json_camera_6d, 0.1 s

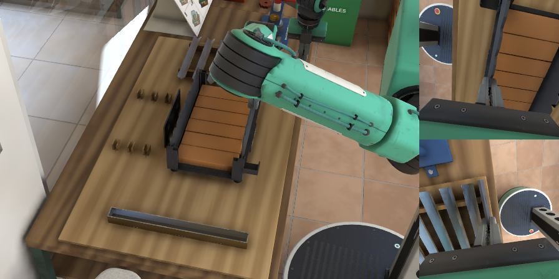R 290 -259 1754, -1 71 71, 98 15 -14, 4. L 114 -95 1478, -2 71 71, -98 -16 14, 4. Base. Camera 1121, 2 -71 -71
{"right": {"position": [0.290, -0.259, 1.754], "rotation": [0.203, -0.689, 0.695, 0.979, 0.151, -0.136], "gripper": 0.004}, "left": {"position": [0.114, -0.095, 1.478], "rotation": [-0.216, 0.690, -0.691, -0.976, -0.163, 0.142], "gripper": 0.004}, "base": [0.000, 0.000, 0.000]}

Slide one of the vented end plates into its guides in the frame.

{"right": {"position": [0.290, -0.258, 1.754], "rotation": [0.204, -0.689, 0.695, 0.979, 0.153, -0.136], "gripper": 0.000}, "left": {"position": [0.114, -0.081, 1.493], "rotation": [-0.215, 0.685, -0.696, -0.976, -0.165, 0.140], "gripper": 0.000}, "base": [0.000, 0.000, 0.000]}
